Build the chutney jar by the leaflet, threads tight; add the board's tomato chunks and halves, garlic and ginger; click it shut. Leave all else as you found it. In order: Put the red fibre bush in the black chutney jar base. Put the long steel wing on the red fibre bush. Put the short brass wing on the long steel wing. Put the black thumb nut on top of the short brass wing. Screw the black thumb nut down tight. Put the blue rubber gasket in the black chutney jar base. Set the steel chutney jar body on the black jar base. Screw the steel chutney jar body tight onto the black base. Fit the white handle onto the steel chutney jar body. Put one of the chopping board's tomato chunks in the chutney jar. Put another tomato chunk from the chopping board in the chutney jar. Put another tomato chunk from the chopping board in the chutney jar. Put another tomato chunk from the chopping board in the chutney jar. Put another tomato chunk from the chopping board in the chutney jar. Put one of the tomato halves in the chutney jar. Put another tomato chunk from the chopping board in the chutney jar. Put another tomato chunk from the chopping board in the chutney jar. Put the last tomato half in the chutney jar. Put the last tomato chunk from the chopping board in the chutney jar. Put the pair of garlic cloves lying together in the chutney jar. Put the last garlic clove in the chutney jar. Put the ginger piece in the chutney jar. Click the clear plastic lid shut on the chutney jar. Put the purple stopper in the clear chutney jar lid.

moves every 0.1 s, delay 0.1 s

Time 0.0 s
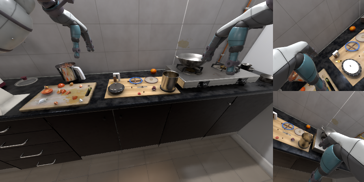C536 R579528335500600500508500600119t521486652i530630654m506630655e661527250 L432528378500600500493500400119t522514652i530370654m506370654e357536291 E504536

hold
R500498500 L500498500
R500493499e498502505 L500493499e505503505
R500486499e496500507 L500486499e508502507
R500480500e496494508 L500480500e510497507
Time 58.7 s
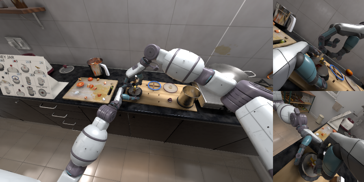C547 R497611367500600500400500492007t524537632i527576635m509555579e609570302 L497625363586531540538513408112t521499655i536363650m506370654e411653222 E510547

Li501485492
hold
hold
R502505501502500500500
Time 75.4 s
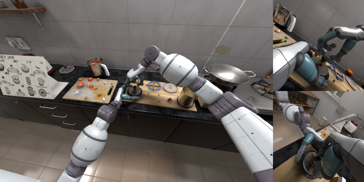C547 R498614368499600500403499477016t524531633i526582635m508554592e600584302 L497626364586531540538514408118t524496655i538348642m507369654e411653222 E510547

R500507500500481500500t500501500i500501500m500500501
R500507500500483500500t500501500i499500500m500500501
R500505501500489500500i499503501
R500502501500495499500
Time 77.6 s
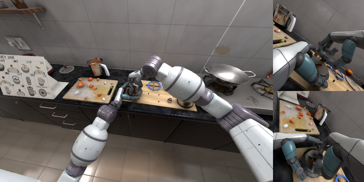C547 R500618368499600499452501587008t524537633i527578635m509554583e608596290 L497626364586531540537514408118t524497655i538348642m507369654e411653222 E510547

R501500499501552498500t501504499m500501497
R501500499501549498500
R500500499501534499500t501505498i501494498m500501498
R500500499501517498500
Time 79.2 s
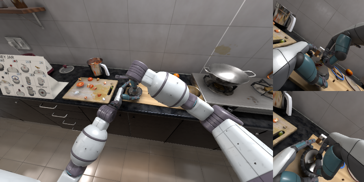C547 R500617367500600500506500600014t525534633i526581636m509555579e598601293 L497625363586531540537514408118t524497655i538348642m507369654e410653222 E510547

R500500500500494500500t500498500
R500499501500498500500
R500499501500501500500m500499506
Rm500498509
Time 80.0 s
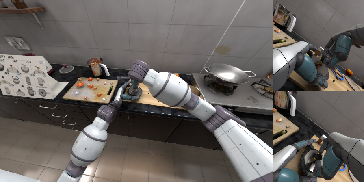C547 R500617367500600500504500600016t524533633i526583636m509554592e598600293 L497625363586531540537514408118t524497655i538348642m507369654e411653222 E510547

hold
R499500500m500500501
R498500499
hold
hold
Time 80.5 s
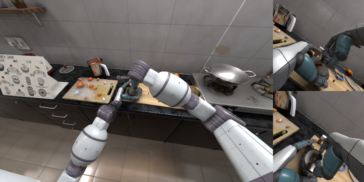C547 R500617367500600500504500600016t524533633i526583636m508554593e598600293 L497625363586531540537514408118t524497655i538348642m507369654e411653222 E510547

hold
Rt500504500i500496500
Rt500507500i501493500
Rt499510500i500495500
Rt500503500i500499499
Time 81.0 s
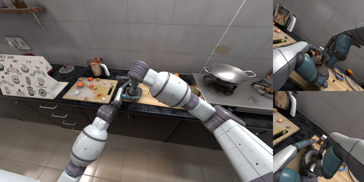C547 R500617367500600500504500600009t524538634i526579636m508554593e598600293 L497625363586531540537514408118t524497655i538348642m507369654e411653222 E510547

Rt501503497i501493496m500500498
Rt502510493i503485492m500499496
Rt502516491i504481490
R500500500m500500496
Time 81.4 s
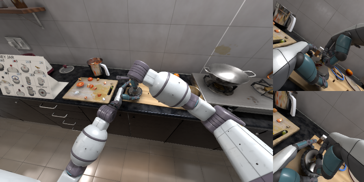C547 R500617367500600500504500600007t525539632i528578635m509554589e598600293 L497625363586531540537514408118t524497655i538348642m507369654e411653222 E510547

Rt501518493i503481491m500500496
Rm500500496
Rt502518492m500500496
Ri502480490m500500496
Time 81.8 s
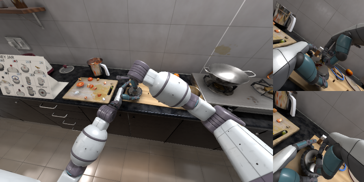C547 R500617367500600501504499600006t524539633i528578635m509554584e598600293 L497625363586531540537514408118t524497655i538348642m507369654e411653222 E510547

hold
R500501500499504500500m500500496
R500501499499512500500
R500501499500514500500
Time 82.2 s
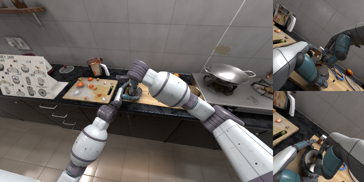C547 R500617367500600500514500599006t525539633i526577636m509554580e596601294 L497625363586531540537514408118t524497655i538348642m507369654e411653222 E510547

R500501500500510500500m500502498
R500501500500505500500e496498502
hold
hold
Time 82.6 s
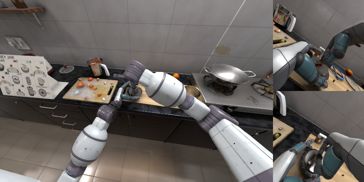C547 R500617367500600500521500598007t525539633i526577636m509556578e594602295 L497626364586531540537514408118t524497655i538348642m507369654e411653222 E510547

hold
R501501500499512500500
R501501499499522500500
R500501499500519499500
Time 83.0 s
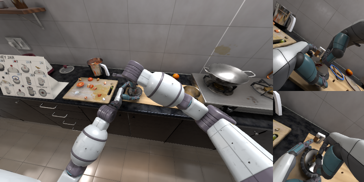C547 R500617367499600500539500592007t525539633i526577636m509556578e589603296 L497626363586531540538514408118t524497655i538348642m507369654e411653222 E510547

R500501500500510499500
hold
hold
hold
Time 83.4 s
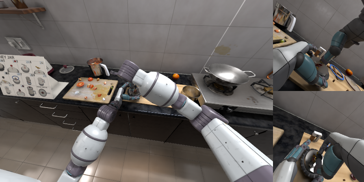C547 R500617367500600500544500590007t525539633i527577636m509556578e586604297 L497626364586531540537514408118t524497655i538348642m507369654e411653222 E510547

R500501500500507500500e498494505
R499501499500513500500e504471518
R499501500500515500500e512448527
R501501500499514500500e511445526
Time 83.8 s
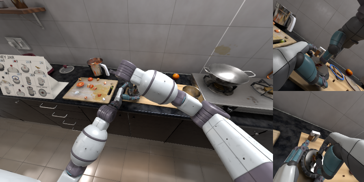C547 R499617367500600501558499581007t523539633i527577636m509556578e588592303 L497625363586531540537513408118t524497655i538348642m507369654e410653222 E510547

R502501500499510500500e505462516
R501501500499506500500e502480508
hold
hold
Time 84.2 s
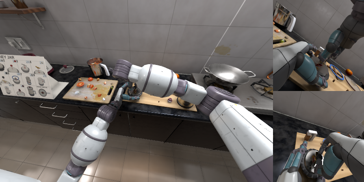C547 R500617367500600500564500577008t523539633i527577636m509556578e589581308 L497626363586531540537513408118t524497655i538348642m507369654e410653222 E510547

R500501499499511500500e498469512
R501502499499521500500e493443522
R501501500500519500500e491450518
R501501500500511500500e494476508
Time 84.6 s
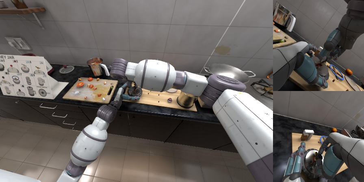C547 R500617367500600501580500561008t522538632i527577636m509556578e587565314 L497625363586531539537513408118t524497655i538348642m507369654e411653222 E510547

R501501500499505500500
hold
hold
R500501499500511500500e492479507
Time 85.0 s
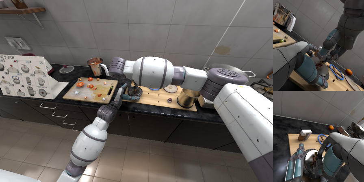C547 R500617367500600500581500558008t521538633i527576636m509556578e586563315 L497626363586531539537513408118t524497655i538348642m507369654e410653222 E510547

R500501499500522500500e484464511
R500501499500519500500t507519492e485472509
R500501499499510500500e492487504
R500501499499504500500
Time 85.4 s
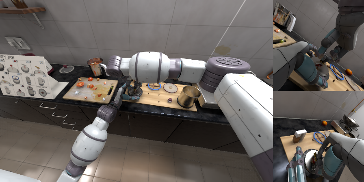C547 R500617366500600500593500538007t522538633i527575635m509556578e581552318 L497625363586531539537513408118t524497655i538348642m507369654e410653222 E510547

hold
hold
R499502501500506500500e495494502
R499502501500511500500e491489503
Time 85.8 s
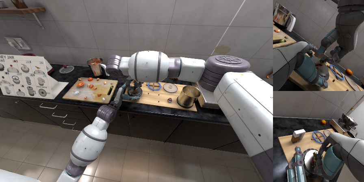C547 R500617366500600500595500532007t522538633i527575635m509556578e580550319 L497625364586531539537514408118t524497655i538348642m507369654e410653222 E510547

R499502501500510500500t507520491i503484491e491491503
R499502501500506500500
R499502501500503500500
hold
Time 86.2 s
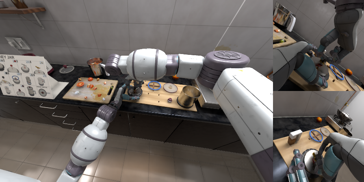C547 R500617366500600500597500524007t522538633i528575635m509556578e578548320 L497625364586531539537513408118t524497655i538348642m507369654e410653222 E510547

hold
R499502501500495500500t504510496i500491496e500486501
R499502501500490500500t501500500i500499500e502473501
R499502501500488500500t500499500i500501500e501470501
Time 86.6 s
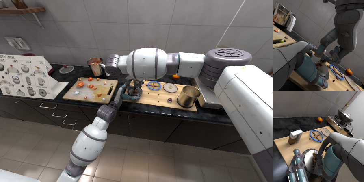C547 R500617366500600500594500533009t522537633i527576635m509556578e578542320 L497625364586531539537513408118t524497655i538348642m507369654e410653222 E510547

R499501501499489500500e501473500
R499501500499489500500t500499500
R499501500500490500500t500498500i501500500
R500502500500492501500t500495500i500504500m500500501
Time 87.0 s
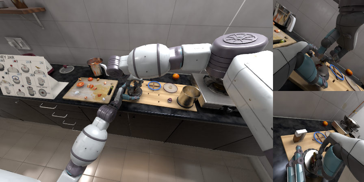C547 R500618366501600500589500546011t522536633i528578635m509556578e580535319 L497625363586531540537513408118t524497655i538348642m507369654e410653222 E510547

R500500501500492501500t501494501i499506500m500499506e507493498
R499499501500479500500t502497500i498507500m500500507
R499498501500463500500t502501500i498503500m500500507
R501498501500455501500i499500500m500500507
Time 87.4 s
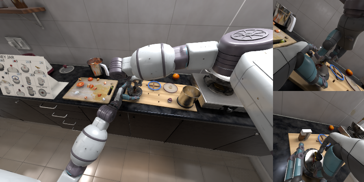C547 R500617366501600500571500571018t523531633i526585635m509556585e586531317 L497625363586531540537513408118t524497655i538348642m507369654e411653222 E510547

R502499501500454501500m500499506
R501499501500454501500m500499506
R499500501500457502500e542495481
R500500501501472502500
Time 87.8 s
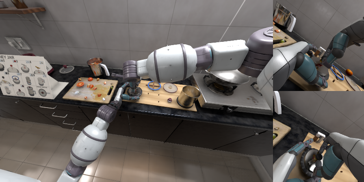C547 R500617367501600500508500600015t524533633i526583635m509554593e602528310 L497625363586531540537513408118t523497655i538348642m507369654e410653222 E510547

R500501501
hold
hold
hold
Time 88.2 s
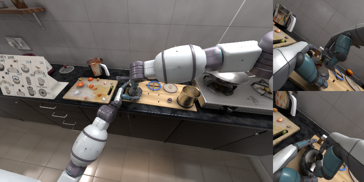C547 R500618367500600500504500600015t524533633i526583635m509554593e605528309 L497626363586531540538513408118t524497655i538348642m507369654e411653222 E510547

hold
Rt501503500i500497500
Rt500506500i500494500
Rt501509500i501491500
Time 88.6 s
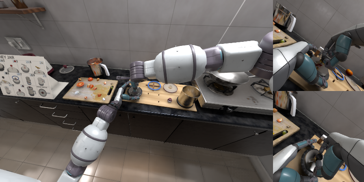C547 R500618367500600500504500600010t524537633i526580635m509554593e605528309 L497626363586531540538513408118t523497655i538348642m507369654e411653222 E510547

Rt500500499i500499500
Rt501505497i501494496m500500497
Rt501512494i502487493m500499496
Rt502517492i503483491
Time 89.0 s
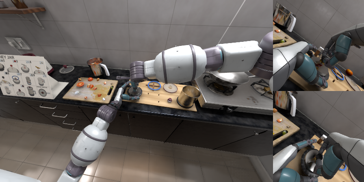C547 R500618367500600500504500600007t524539632i526578634m509554590e605528309 L497626363586531540538513408118t524497655i538348642m507369654e411653222 E510547

Rm500500496
Rt502518492i503481491m500500496
Rm500500496
Ri504481491m500500496
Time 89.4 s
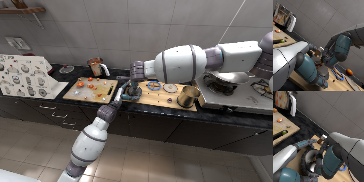C547 R500618367500600501504499600006t524539632i526578635m509554586e605528309 L497626363586531540538513408118t523497655i538348642m507369654e411653222 E510547

Rm500500496
hold
R500501500499504500500m500500497
R499501500499511500500
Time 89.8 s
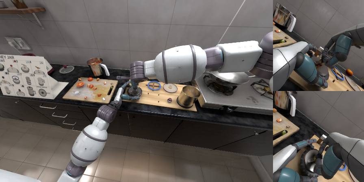C547 R500617367500600500506500600006t525539632i528578635m509554582e605528309 L497626364586531540538514408118t523497655i538348642m507369654e411653222 E510547

R499501501500513500500m500501498
R500501501500510499500e490499505
R500501500500506499500m500502498
hold
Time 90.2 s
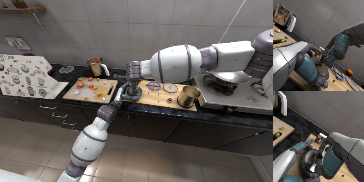C547 R500617367500600501521499598007t522539632i529578635m509556579e601528311 L497625363586531540538513408118t523497655i538348642m507369654e411653222 E510547

hold
R501501501499512500500
R501501500499522500500
R501501500500519500500t506518492e484503507
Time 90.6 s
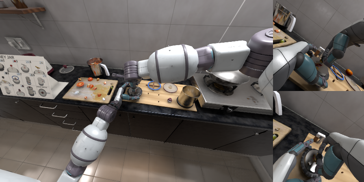C547 R500617367500600500536500593007t521539632i529577635m509556578e597530313 L497625363586531540537513408118t524497655i538348642m507369654e410653222 E510547

R501501500500510499500
hold
hold
Rt508518491
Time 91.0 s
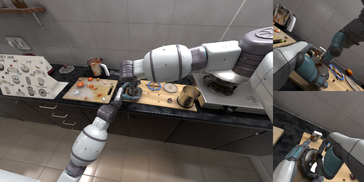C547 R500617367500600500544500590007t521539632i529577635m509556578e595530314 L497625363586531540537513408118t524497655i538348642m507369654e410653222 E510547

hold
R500501500500502500500
R500501500500512500500
R499501500500520500500
R499501500500517500500
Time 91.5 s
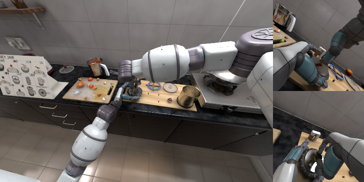C547 R500617367500600500559500581006t520540632i529577635m509556578e592532315 L497625363586531539537513408118t524497655i538348642m507369654e410653222 E510547

R499501500500510500500t509518492e491501503
R500501500
hold
hold
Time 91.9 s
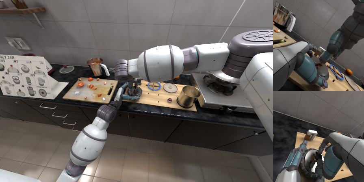C547 R500618367500600500563500578006t521540632i529577635m509556578e590532316 L497626364586531539537513408118t523497655i538348642m507369654e410653222 E510547

R500501501500506500500
R500501500500510500500
R500501500499510499500t510519492
R500501500499507499500
